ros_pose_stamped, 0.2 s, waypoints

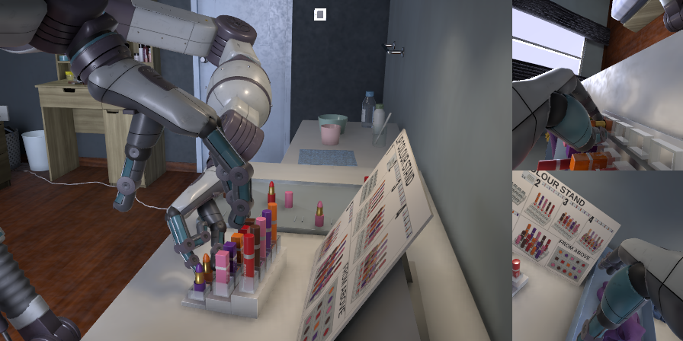R 581 -280 253, 0 0 -100, 100 0 0, 119, tips 21 -14 152, 30 130 154, 6 130 155. L 527 -49 51, 37 -44 -82, 70 72 -7, 3, tips 22 -40 153, 24 -71 155, 9 -55 83. Base. Camera 793 -796 462, -22 93 -30, 97 23 0
right_pose: {position: {x: 0.5815, y: -0.2802, z: 0.2525}, orientation: {x: 0.707, y: 0.707, z: -0.001, w: 0.001}}
right_gripper: {position: 0.1190}
right_thumb: {thumb_x: 0.0213, thumb_y: -0.0136, thumb_z: 0.1519}
right_index: {index_x: 0.0299, index_y: 0.1296, index_z: 0.1536}
right_middle: {middle_x: 0.0057, middle_y: 0.1303, middle_z: 0.1545}
left_pose: {position: {x: 0.5273, y: -0.0492, z: 0.0506}, orientation: {x: 0.350, y: 0.888, z: -0.141, w: 0.264}}
left_gripper: {position: 0.0026}
left_thumb: {thumb_x: 0.0219, thumb_y: -0.0397, thumb_z: 0.1526}
left_index: {index_x: 0.0242, index_y: -0.0708, index_z: 0.1549}
left_middle: {middle_x: 0.0087, middle_y: -0.0547, middle_z: 0.0834}
base: {forward: 0.0000, left: 0.0000, turn_left: 0.000}

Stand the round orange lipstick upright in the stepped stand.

right_pose: {position: {x: 0.5815, y: -0.2801, z: 0.2525}, orientation: {x: 0.707, y: 0.707, z: 0.000, w: 0.000}}
right_thumb: {thumb_x: 0.0212, thumb_y: -0.0135, thumb_z: 0.1519}
right_index: {index_x: 0.0300, index_y: 0.1295, index_z: 0.1536}
left_pose: {position: {x: 0.5272, y: -0.0493, z: 0.0506}, orientation: {x: 0.350, y: 0.888, z: -0.142, w: 0.264}}
left_gripper: {position: 0.0035}
left_thumb: {thumb_x: 0.0220, thumb_y: -0.0390, thumb_z: 0.1527}
left_index: {index_x: 0.0242, index_y: -0.0719, index_z: 0.1550}
left_middle: {middle_x: 0.0087, middle_y: -0.0547, middle_z: 0.0835}
base: {forward: 0.0000, left: -0.0001, turn_left: 0.000}
